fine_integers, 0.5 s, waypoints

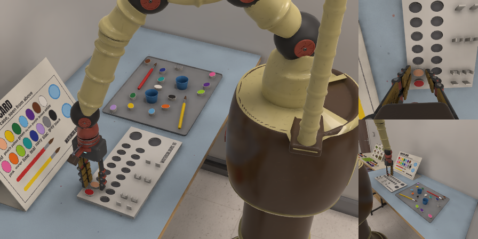R 583 190 36, 0 0 -100, -98 19 0, 42. Base. Camera 63 1256 1284, 17 -74 -65, -97 -23 1
58280,18984,3592,19992,-24227,41,4222,0,0,0

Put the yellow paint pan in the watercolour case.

58194,16682,7053,20004,-24237,60,4224,15,-55,1
